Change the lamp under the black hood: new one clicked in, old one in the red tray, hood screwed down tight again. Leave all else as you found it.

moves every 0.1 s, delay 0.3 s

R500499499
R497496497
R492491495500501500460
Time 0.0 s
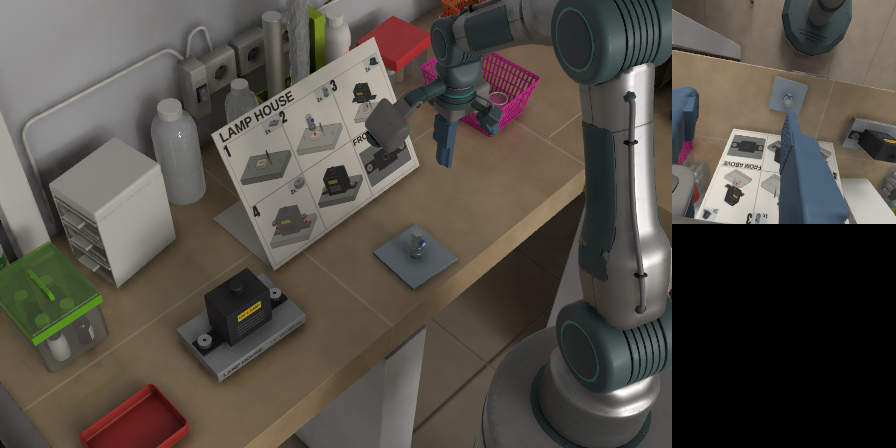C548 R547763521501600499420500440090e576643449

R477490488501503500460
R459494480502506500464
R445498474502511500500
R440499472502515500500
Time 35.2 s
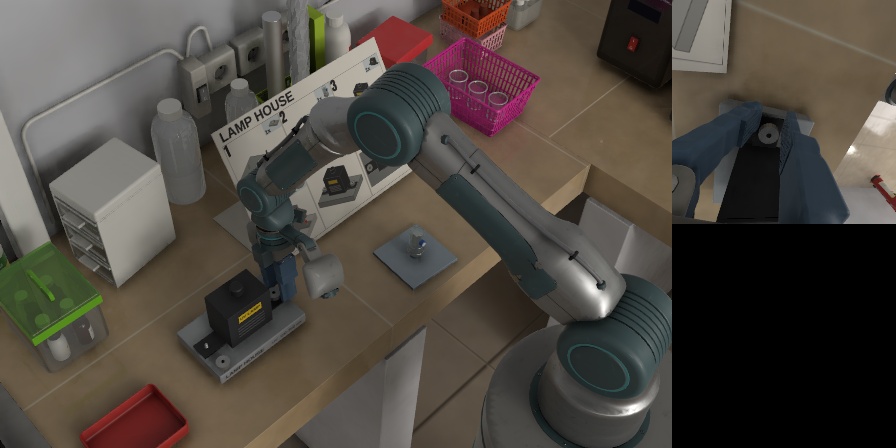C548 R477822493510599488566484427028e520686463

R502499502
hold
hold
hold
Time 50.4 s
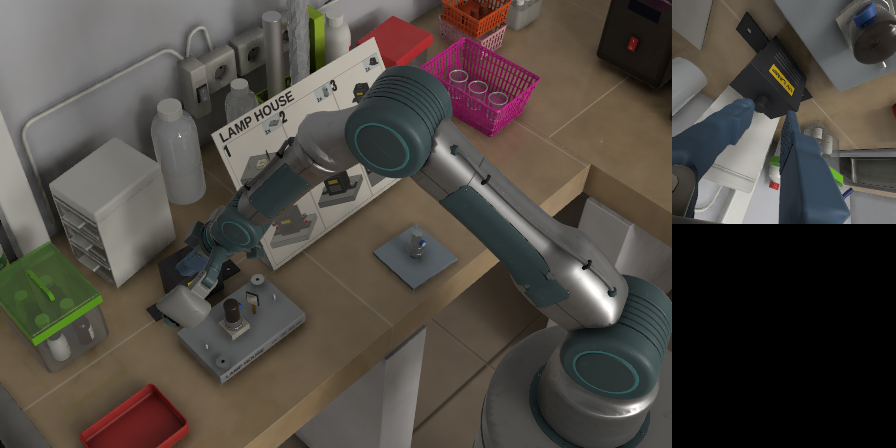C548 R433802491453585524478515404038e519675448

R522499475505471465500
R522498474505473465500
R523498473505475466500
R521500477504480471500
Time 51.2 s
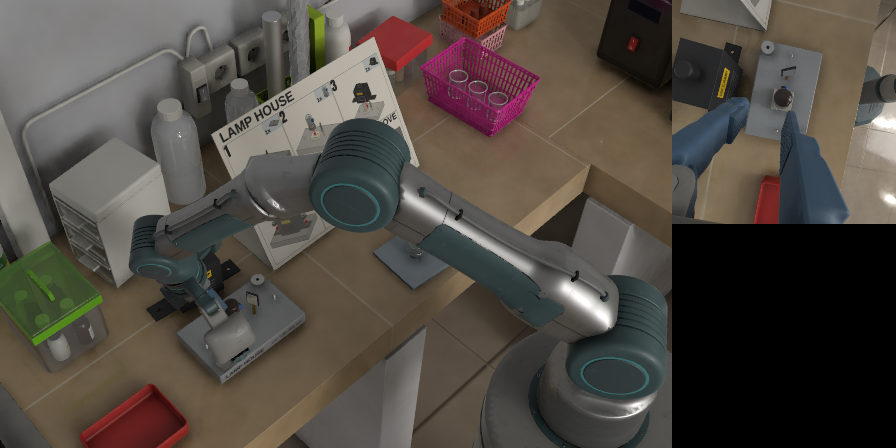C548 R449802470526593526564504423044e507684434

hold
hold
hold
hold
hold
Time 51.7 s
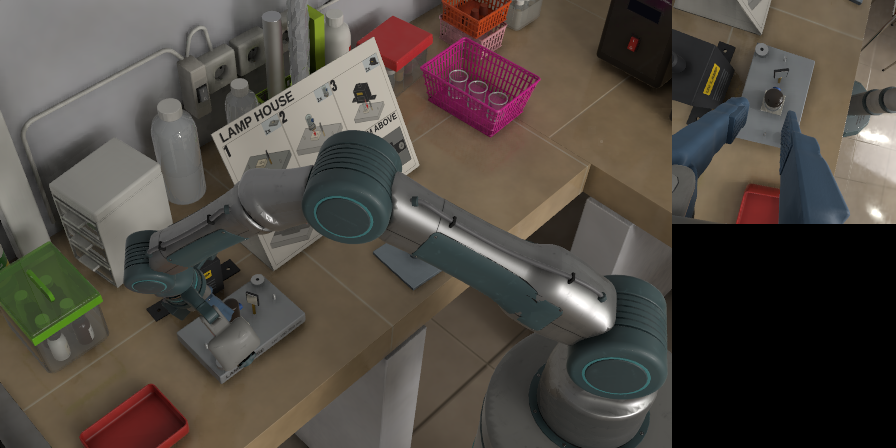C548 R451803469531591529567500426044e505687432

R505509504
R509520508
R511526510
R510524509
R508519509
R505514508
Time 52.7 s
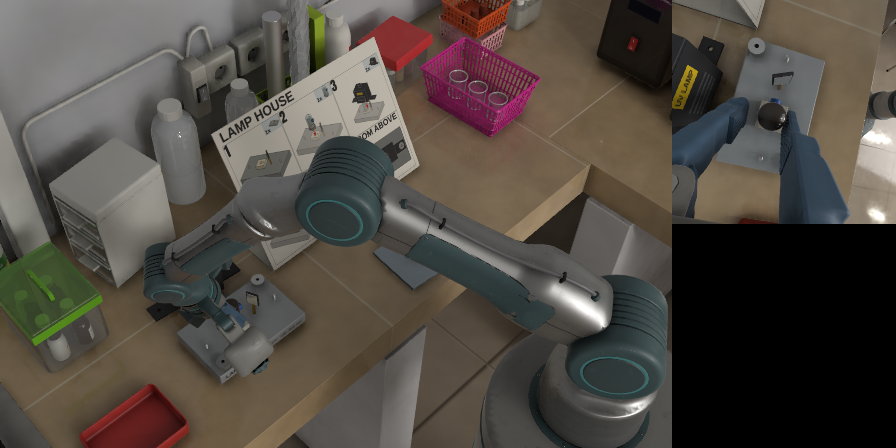C548 R456817474531591529567500426044e502693436

R502498500500500500460
R501498500500500500460
R501499500500500500466
hold
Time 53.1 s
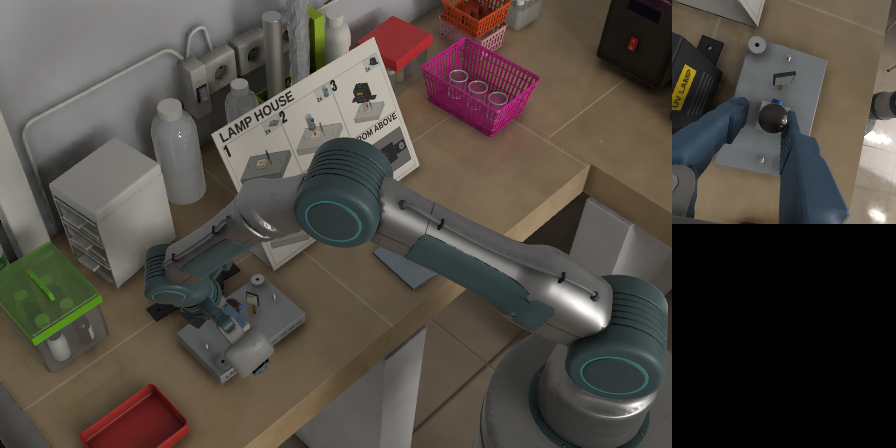C548 R456817474531591529567500426044e502694436

hold
hold
hold
R502497499
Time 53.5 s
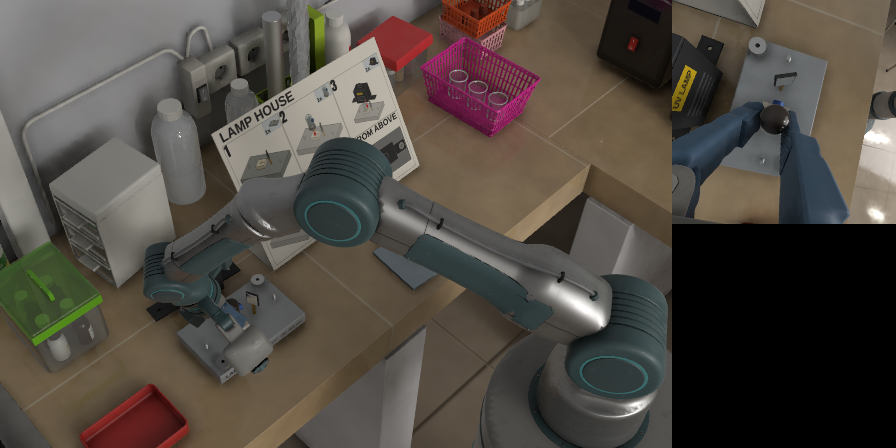C548 R455817475532591528567499426026e502694436

R502495499
R502492499
R502490499
R502484499
R500477497499501501500
R491470488499502507500
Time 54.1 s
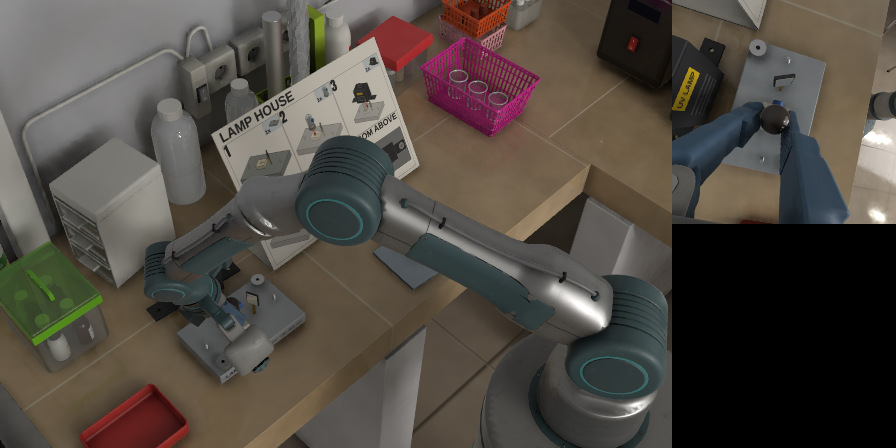C548 R455816475531591529567500426026e503693436

R481468477498503513500
R474478466497505520500
R469492462495507526500
R468498461493510530500
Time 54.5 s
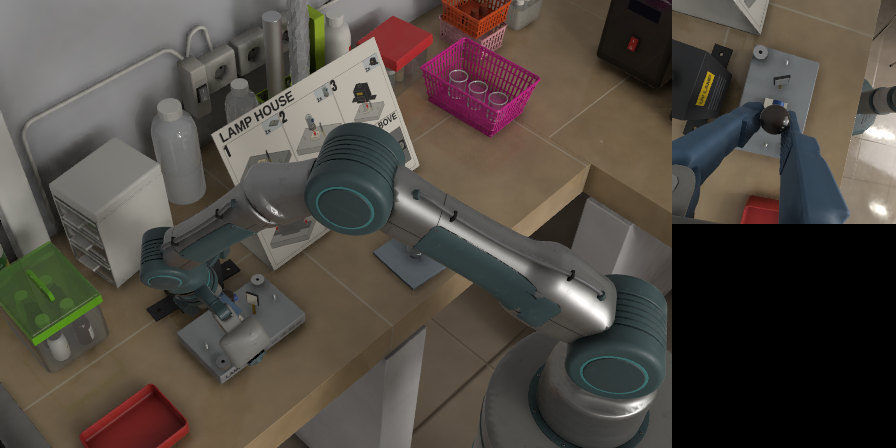C548 R453806471526593527566504425026e506686435

R469498463491512531500
R470497464489514531500
R471497465488515531500
R472498467487517531500
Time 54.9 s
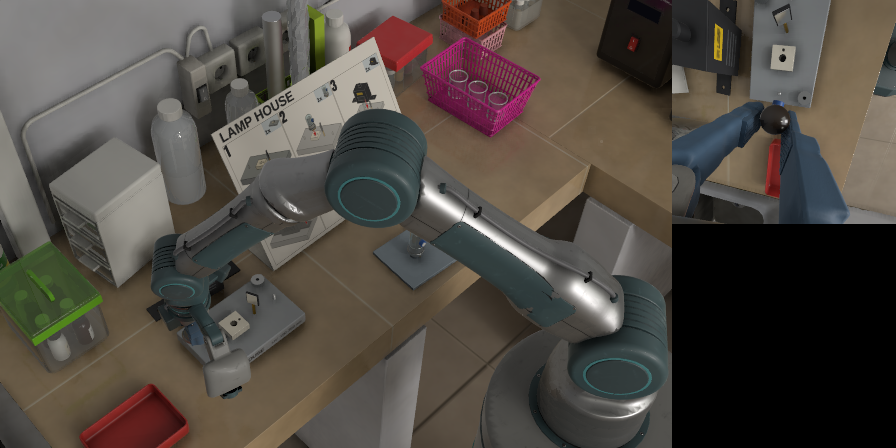C548 R440803455492598520551521417026e512675428

R473498468486517531500
R474500468486516530500
R475504467487515528500
R474515465488512524500
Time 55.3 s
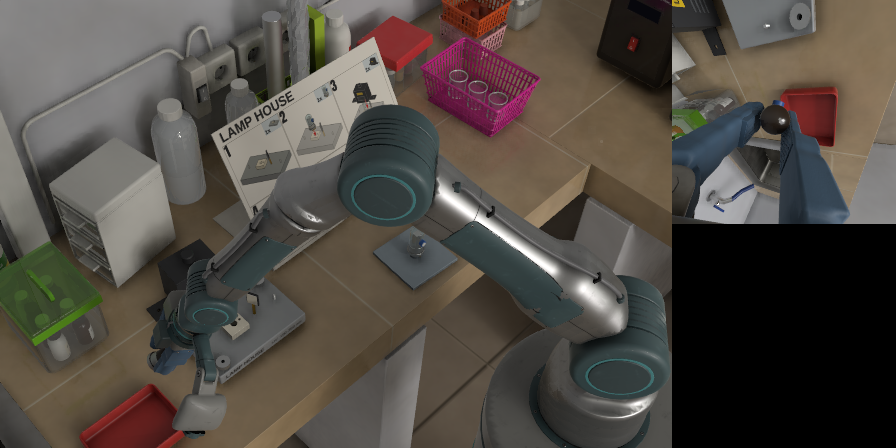C548 R427802441454588510520521404026e515670424

R474527466490508519500
R483530476494504513500
R493524489496502507500
R500512497498501503500
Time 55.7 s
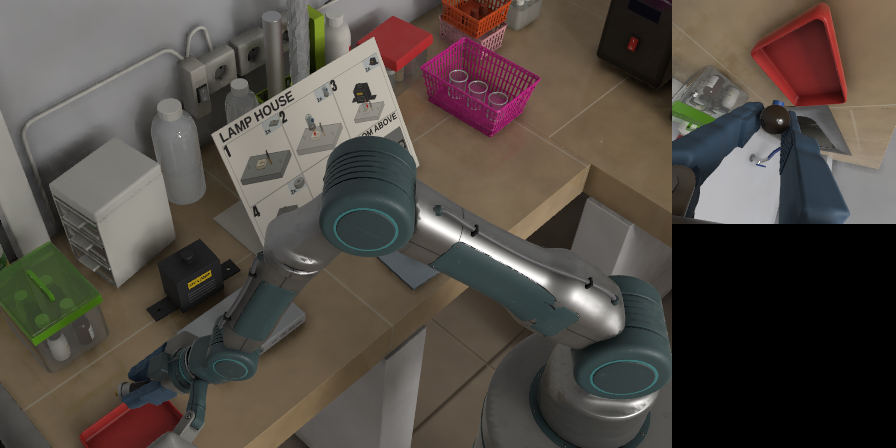C548 R415807427427568507495505400026e509677419

hold
hold
hold
hold
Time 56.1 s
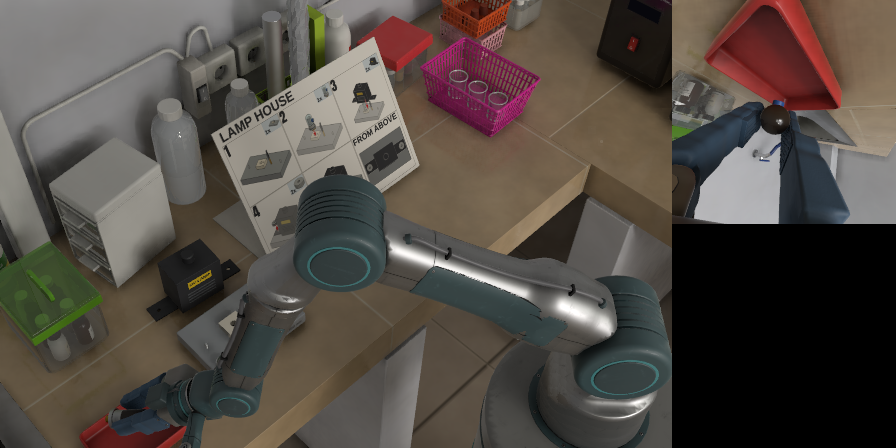C548 R411816422421562507492500400026e501689415

R502506500
R503513500
R504518500
R504520500
R504516500
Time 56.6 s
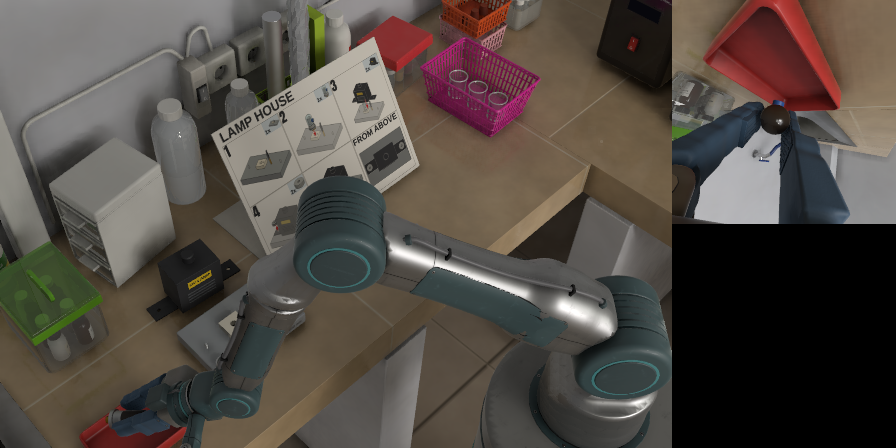C548 R412817422422562507492500400026e501690415

R502509500
R502502500
R502500500
hold
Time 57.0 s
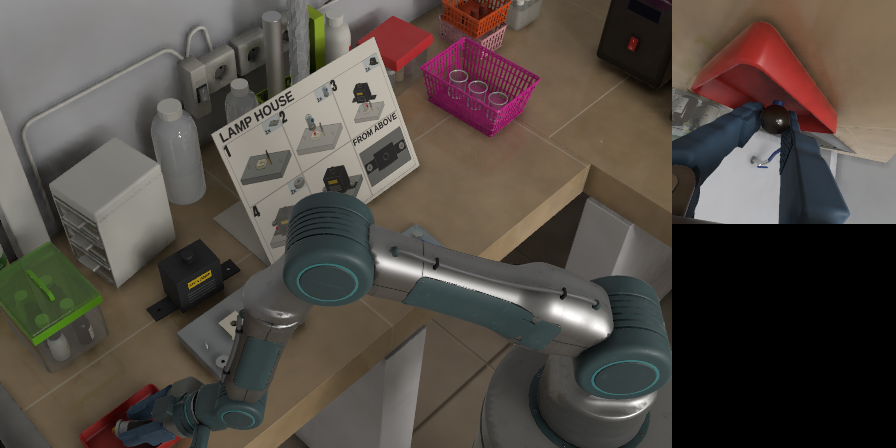C548 R413825422422562507492500400026e498697416

hold
R501499500500500500518
hold
hold
hold
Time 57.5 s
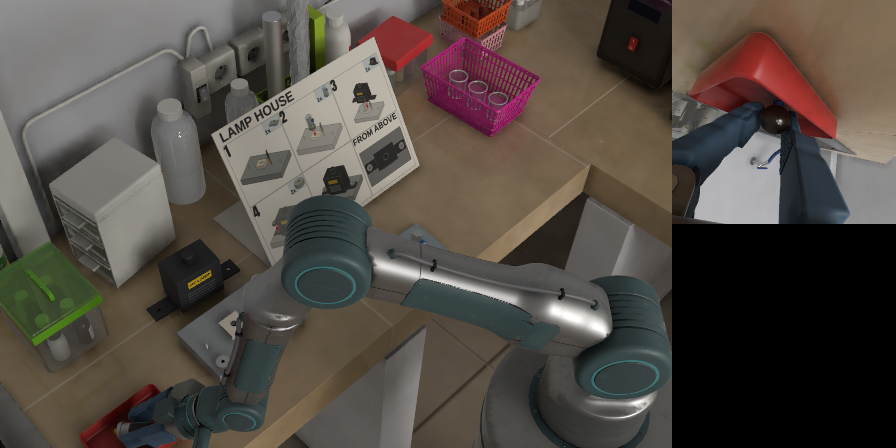C548 R413826422422562507492500400026e497697416

hold
hold
R501497499
R501497497
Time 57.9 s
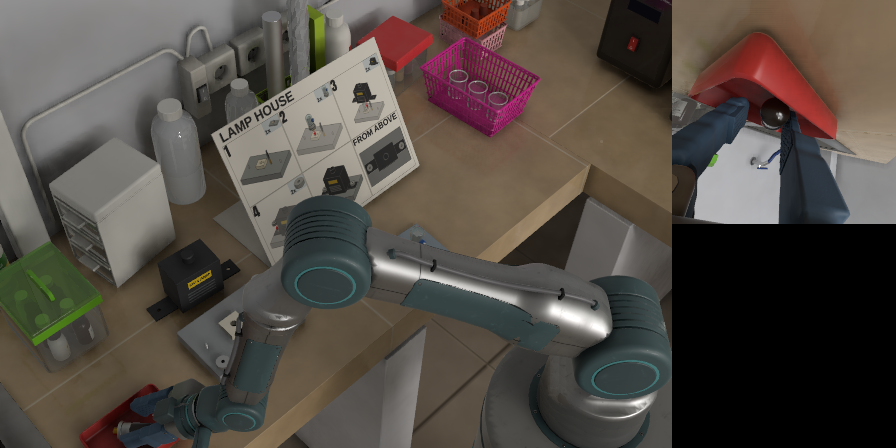C548 R413826422422562507492500400044e497698416

R502492498
R504484501
R509469507500501499500
R516453513500502498500
R524445519501503496500
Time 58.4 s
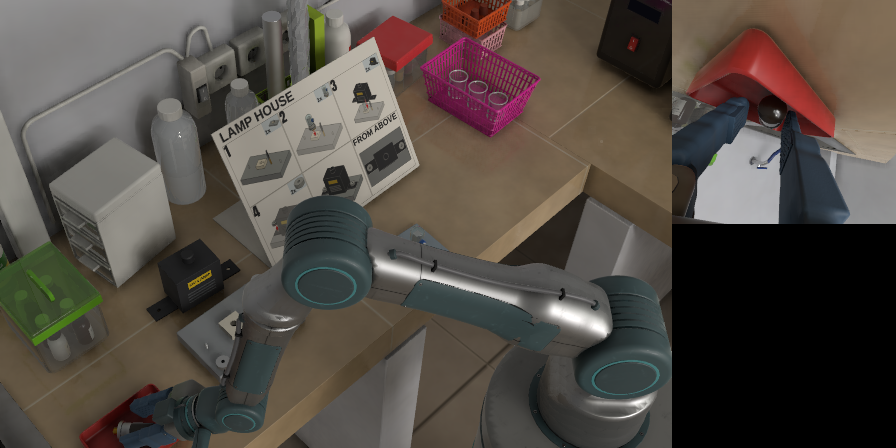C548 R413825421422562507492500400044e498697415

R532447525501504495500
R540456532500505493500
R547468538499506489500
R551480542499507487500
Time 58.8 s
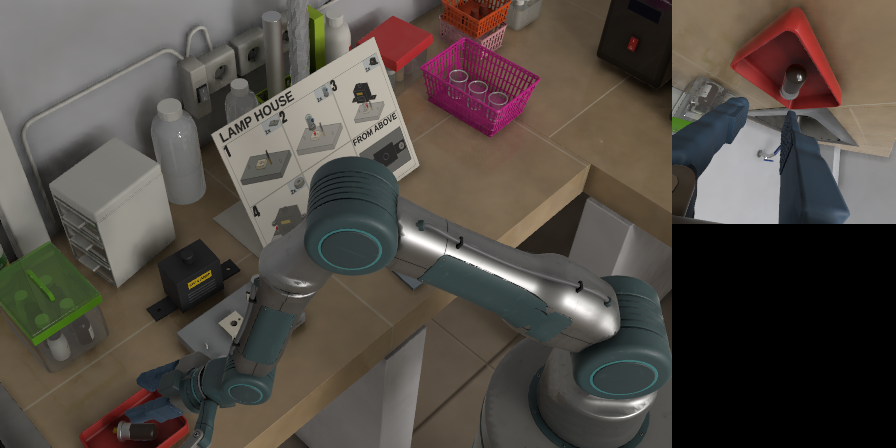C548 R419809426424564509489501401044e507680417

R554488544498508485500
R556494544497509484500
R557497545497509484500
R557500545497510485500
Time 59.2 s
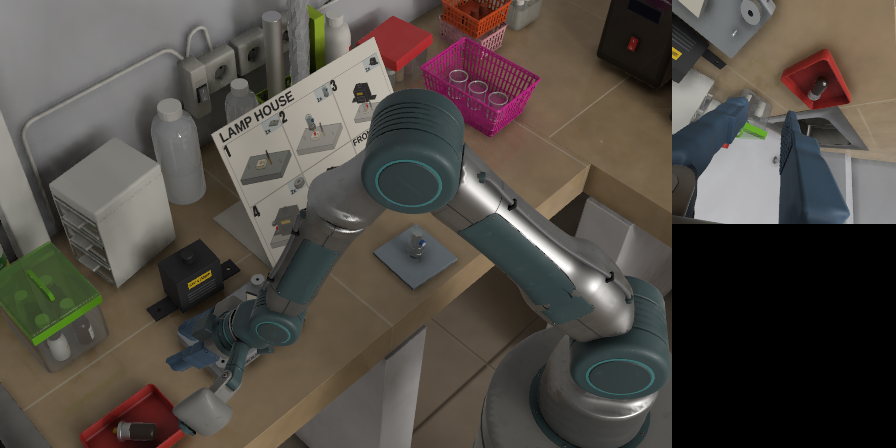C548 R437794442434574514482502402044e523662424

R557501545496511485500
R557501545495511486500
R559500546494511487500
R560501547494512487500
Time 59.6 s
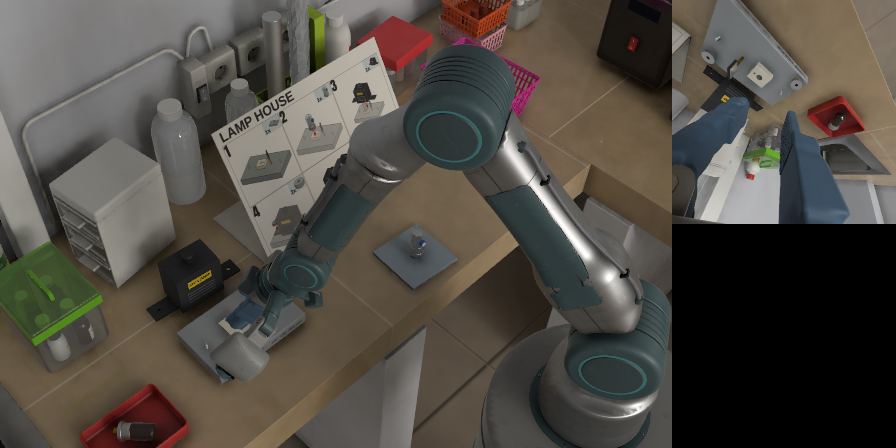C548 R460793460453587518470503405044e534654432

R560501547494513488500
R559501546494514488500
R557500545493514489500
R557500544493514491500
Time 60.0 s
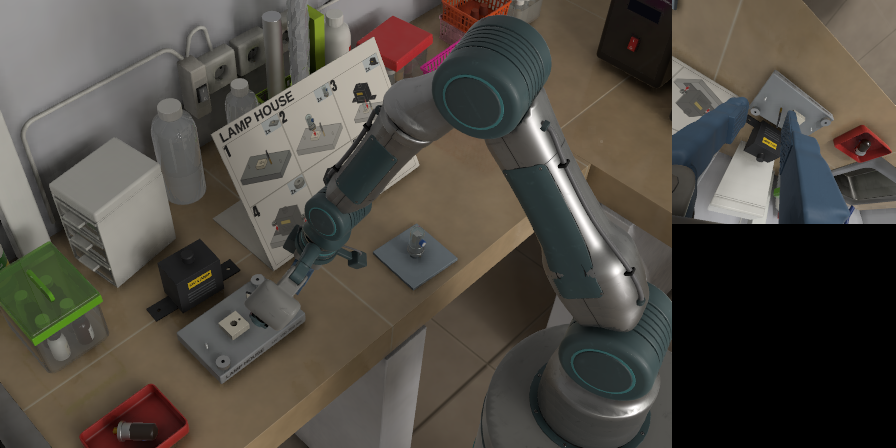C548 R483793478473595515455502411044e544651441

R557500544494515492500
R556499543495515493500
R555499543495515494500
R550508538496512496500
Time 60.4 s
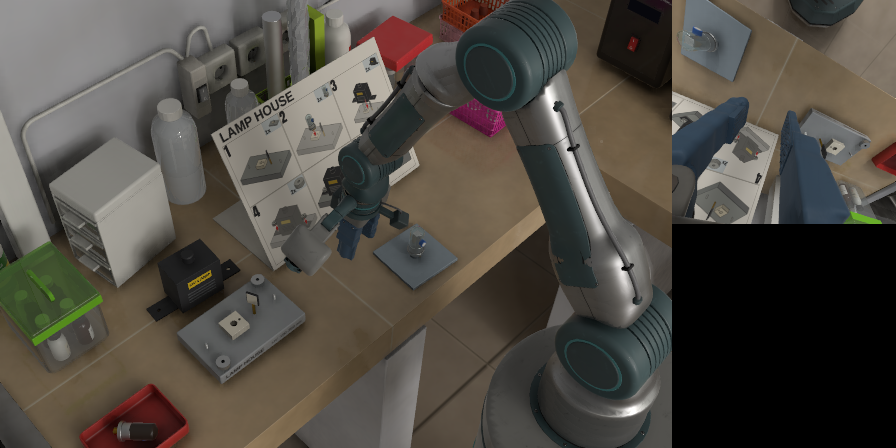C548 R507794497489599509439500421044e552652452

R539521530497509497500
R524529519498505497500
R510528508
R503520501
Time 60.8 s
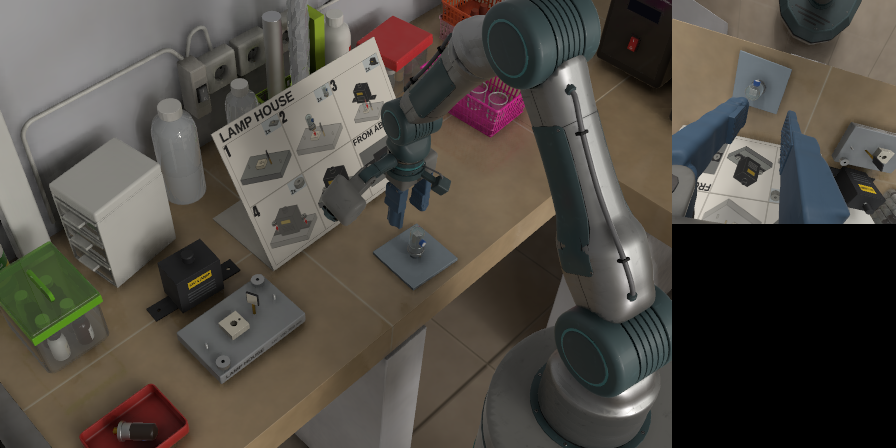C548 R529795514497600502424499435044e560655463

hold
hold
R500499499
R500499499500501500500
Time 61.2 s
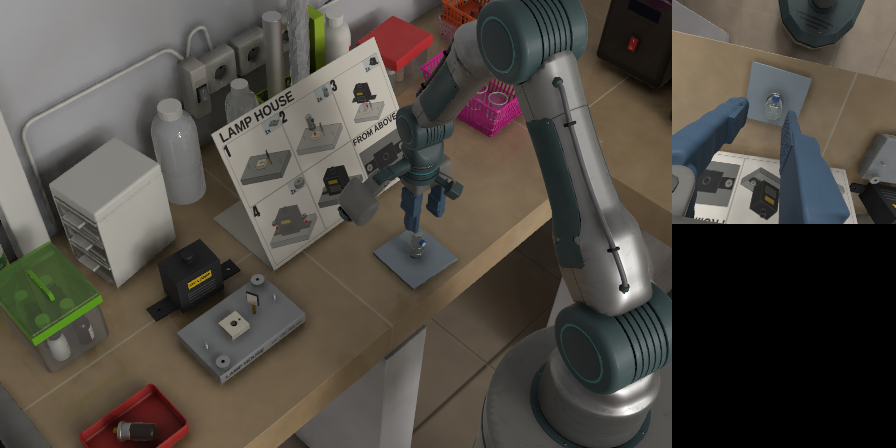C548 R536806520500600500421500438044e560662473

R500499499
hold
hold
hold
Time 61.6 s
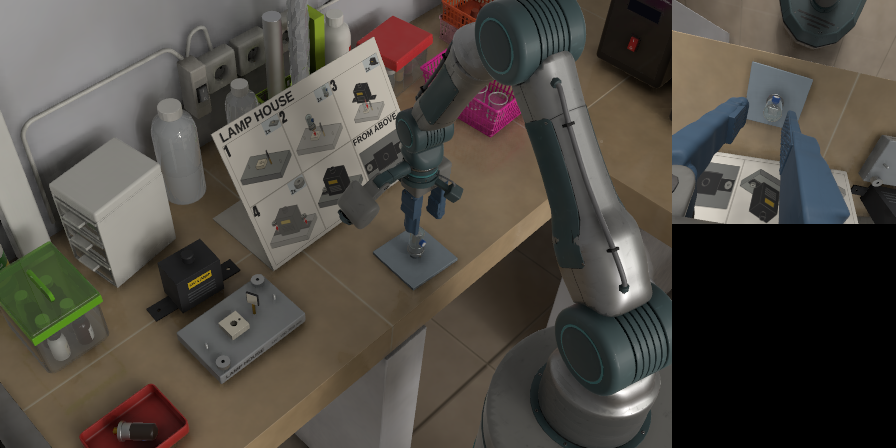C548 R536806519500600500421500438044e559662473

R500499499
R499499498
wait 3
R500507499500499500500
R499515499
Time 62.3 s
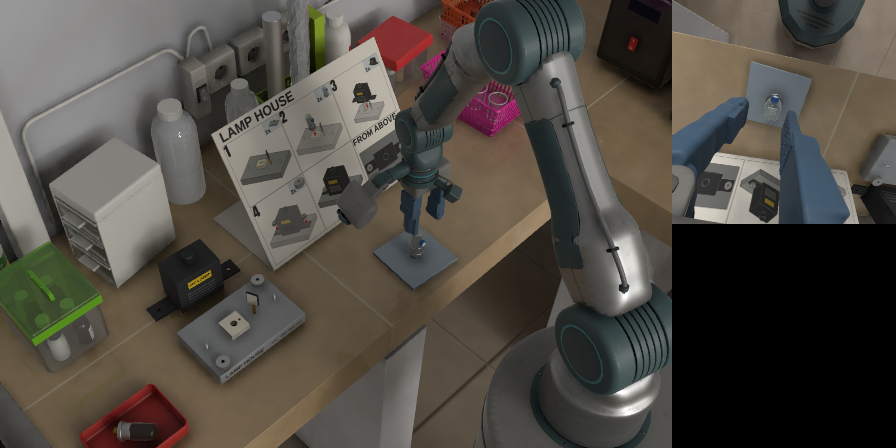C548 R535806519500600500421500439044e559662473

R499522500
R500525500
R501527499
R501525499
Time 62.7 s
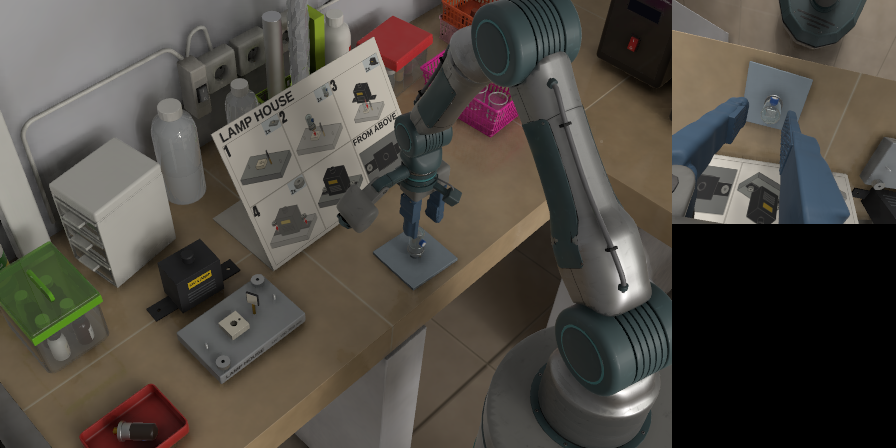C548 R535810519500600500422500438044e558664475

R502518500
R503510501
R502504500
hold
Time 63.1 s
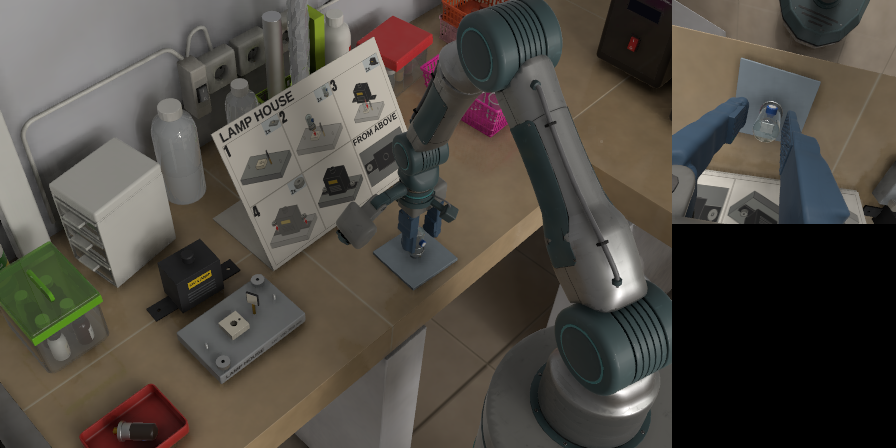C548 R535821519500600499422500438044e555672481

hold
R500499499500500500460
R500499499500500500460
R500499499500500500460
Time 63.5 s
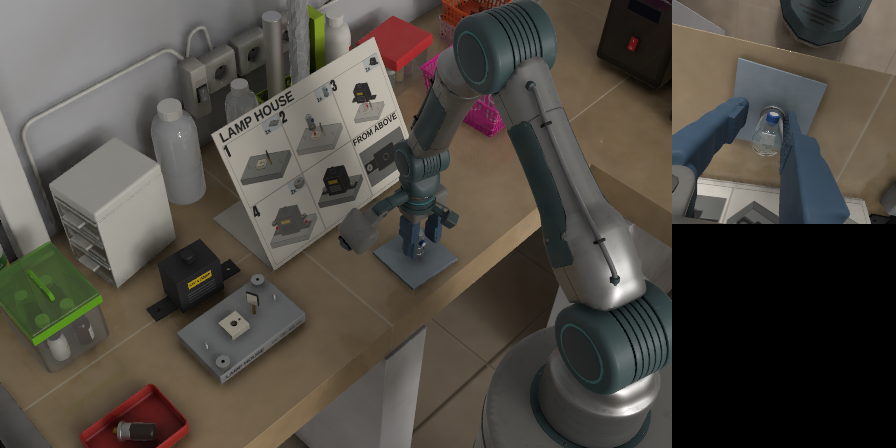C548 R536824520500600500422500438044e555674483

R500498499501500500460
hold
R500498499500500500500
hold
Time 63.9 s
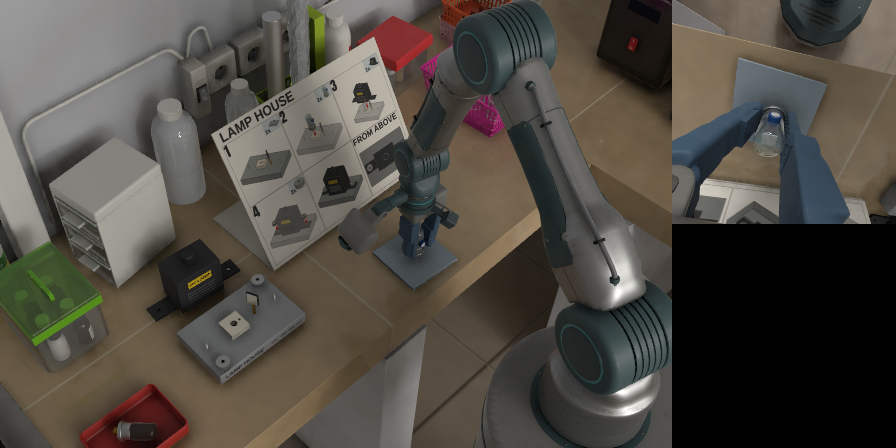C548 R536824520500600500421500438027e554674483

hold
R501498499
R501495499
R500487499
R499477499500499500500
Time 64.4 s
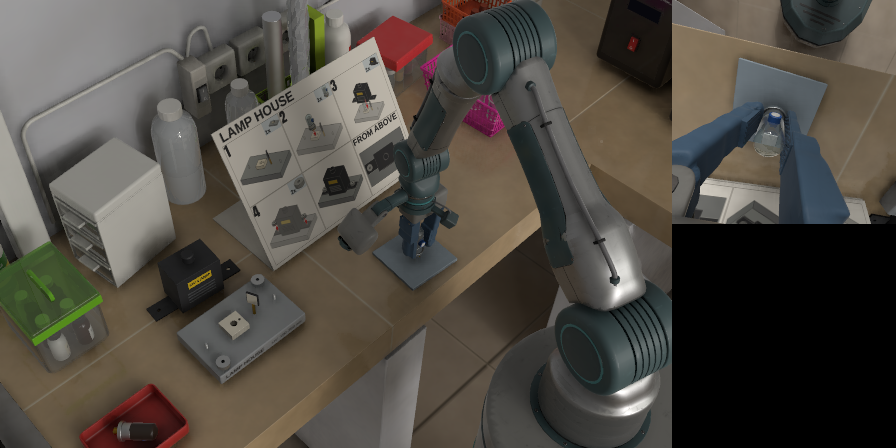C548 R536824520500600500422500438026e554674483

R493461495501496501500
R483450490502492501500
R468454481503485501500
R454468473502478500500
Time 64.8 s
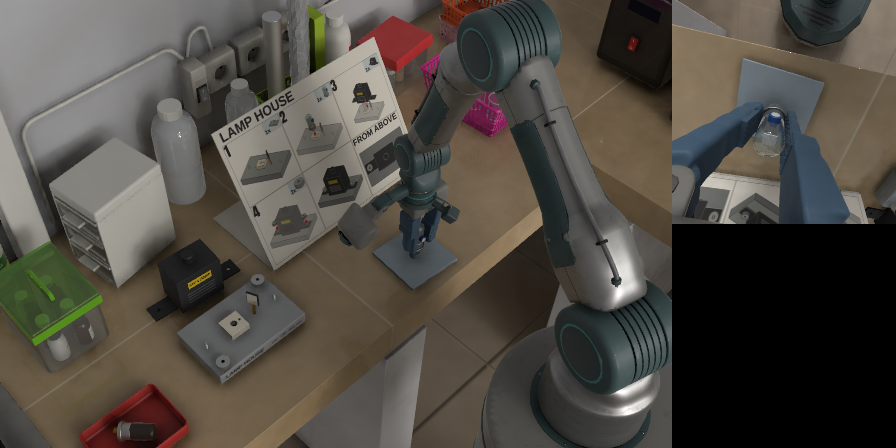C548 R536819520500600500422500438026e556671480

R446482469500468499500
R443491467498461498500
R443496466497458498500
R443497465497458499500
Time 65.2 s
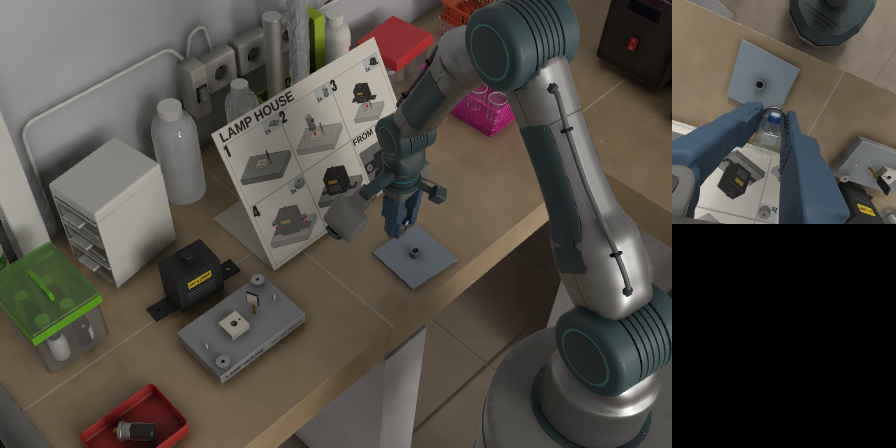C548 R523802513498600504437502423026e554659466

R442498465498460499500
R442499465499462500500
R442500466499464500500
R442500467499466501500
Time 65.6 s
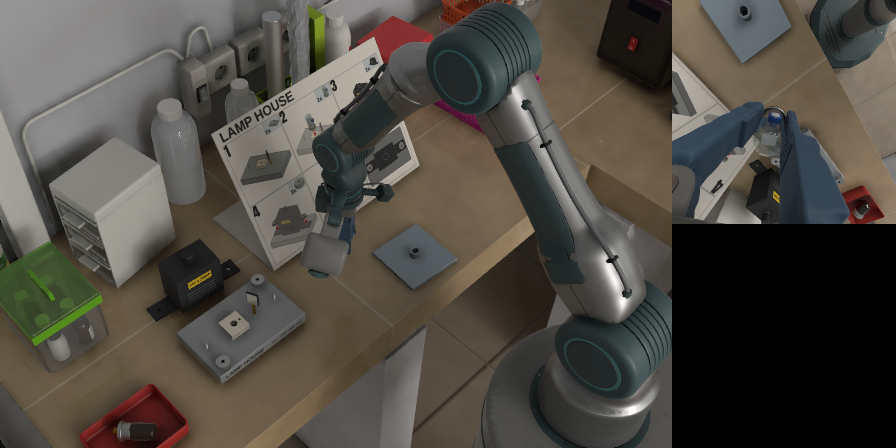C548 R499799499501600500491500400026e542660458

R443501466500469502500
R446505468500474502500
R459518476500482502500
R475532486500491501500
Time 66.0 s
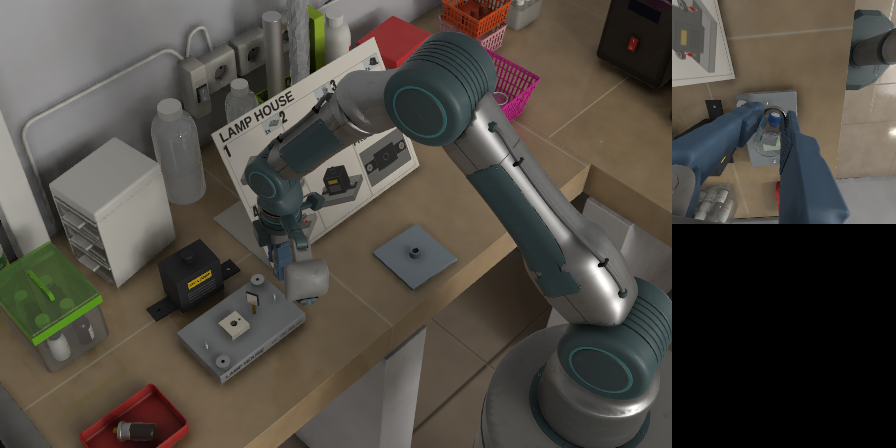C548 R474799485502600500543499410026e529666450

R490533494500497501500
R498525498
R502513500
hold
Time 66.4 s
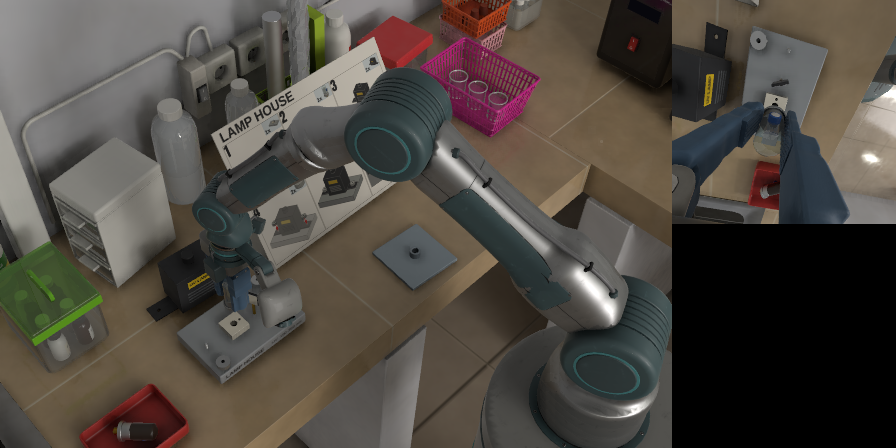C548 R456807475501600500567500425026e517675445

hold
hold
hold
hold
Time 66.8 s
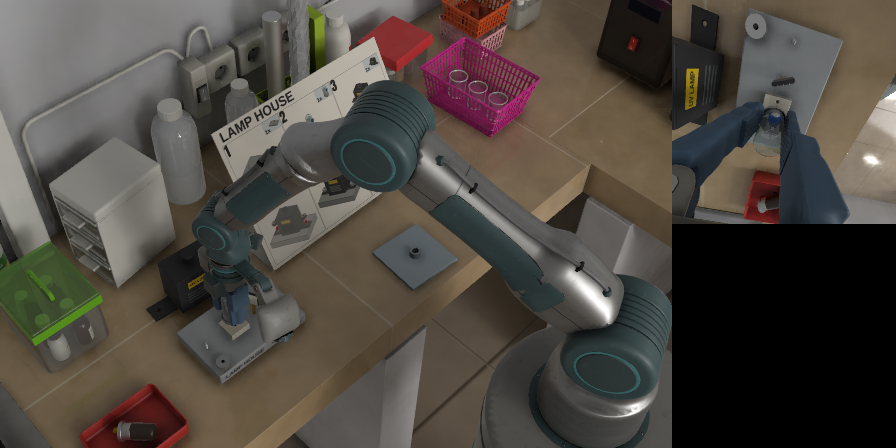C548 R455814474500600500567500426026e514680446

hold
R502498500
R502498501
hold
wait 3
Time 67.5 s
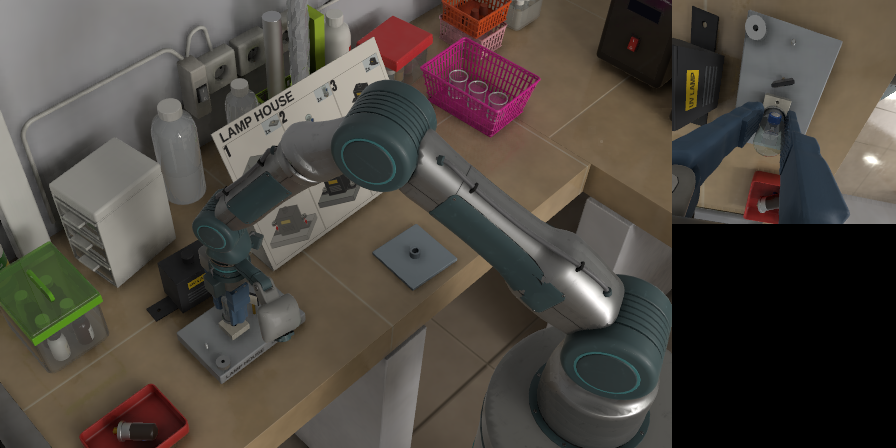C548 R456814474500600500567500426026e514679446

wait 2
R503502500500499501500
R503505500
R503505500
R502502500
R502503500
R501504500
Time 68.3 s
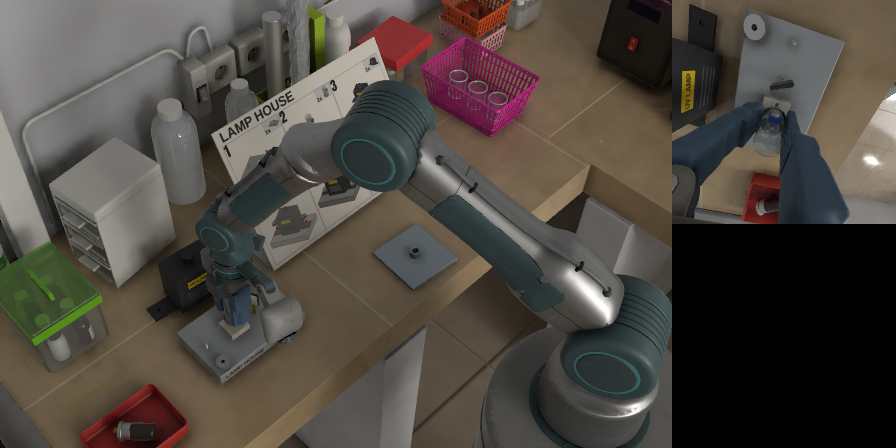C548 R456816475500600500567500426026e514680447

R501505500
R501506500
R501506500
R502506500
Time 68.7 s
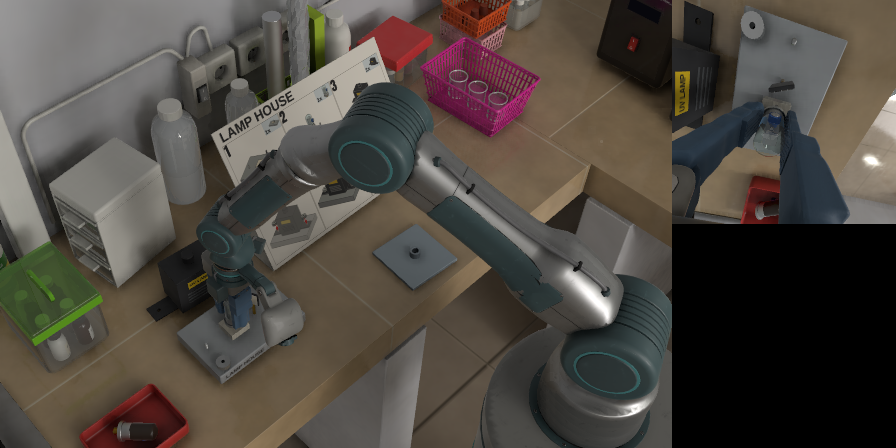C548 R456818475500600500567500426026e514681447

R502508500
R502511500
R502511500
R503510499
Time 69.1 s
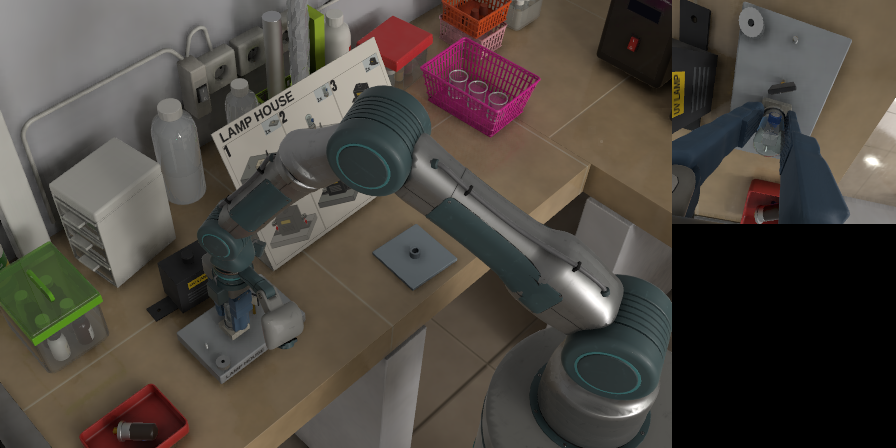C548 R456819475499600500568501426026e513683448

R503507499
R503504499
R503502499
R503500499
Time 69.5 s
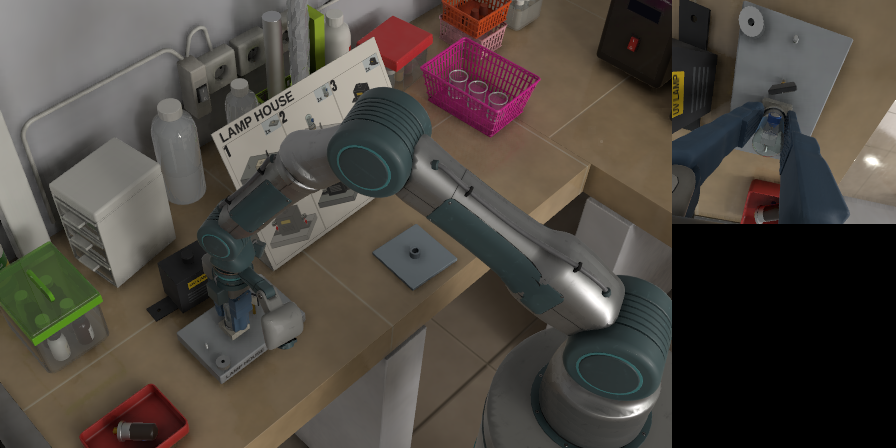C548 R456820475499600500568501426026e512683448

hold
hold
R503498499
R503497499
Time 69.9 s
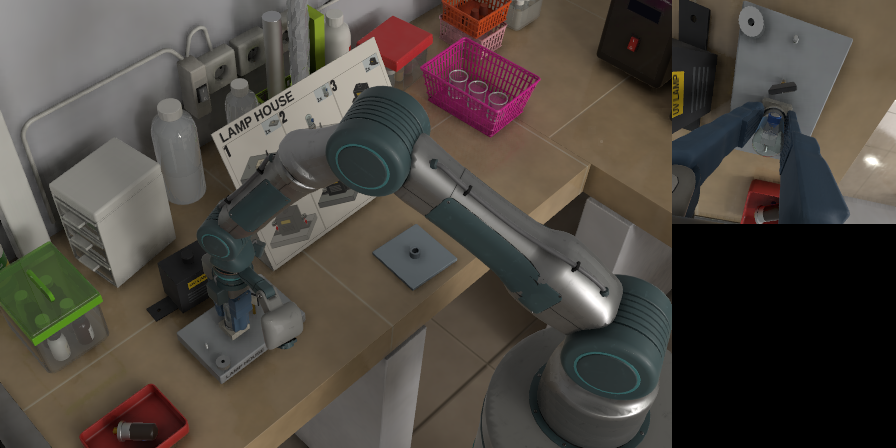C548 R456820475499600500568501426026e513683448

hold
R503496500
hold
hold
hold
R502496499500500500518
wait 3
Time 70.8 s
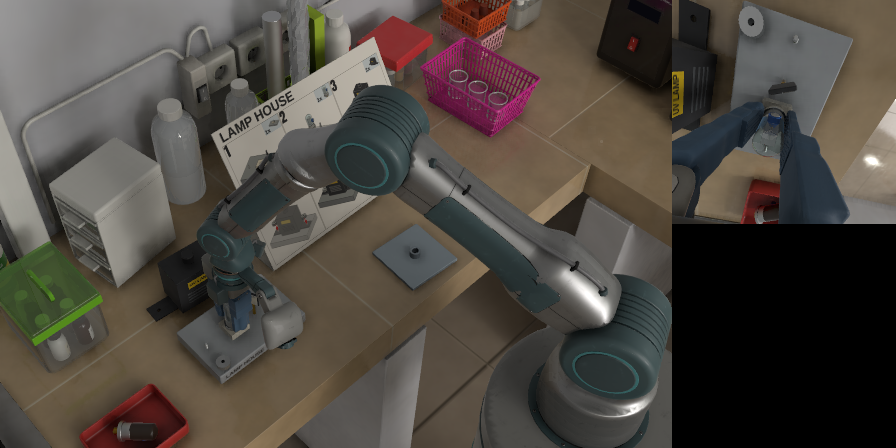C548 R456820475499600500568501426026e513683448

hold
hold
R502499500
R504498498
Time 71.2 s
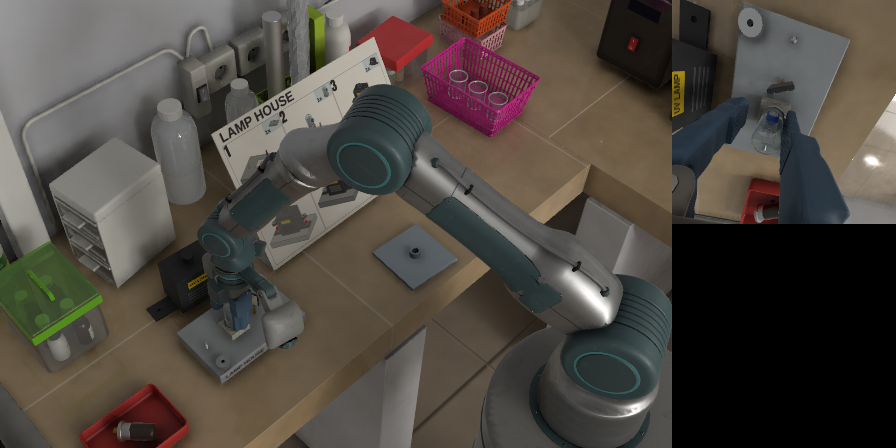C548 R456819475499600500568501426044e513682447

R504492497
R502483498
R501469500
R501453501
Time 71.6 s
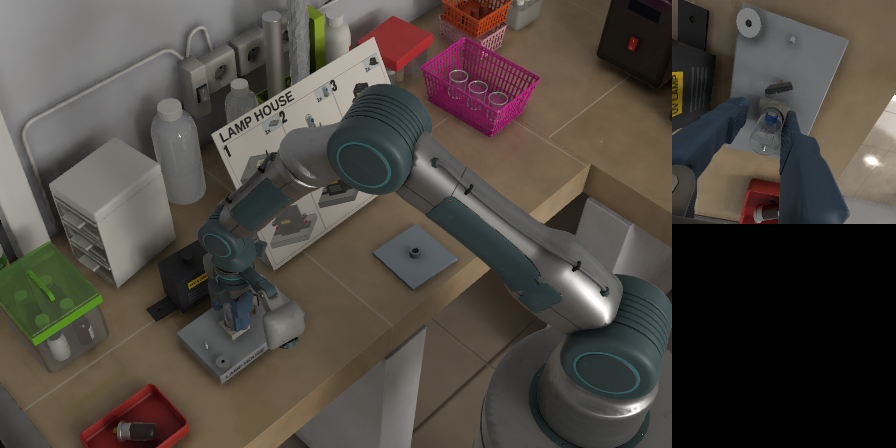C548 R457819474499600500568500426044e513682447

R496448505502507506497
R488457512505519515500
R484473517505529522500
R484486517504534525500
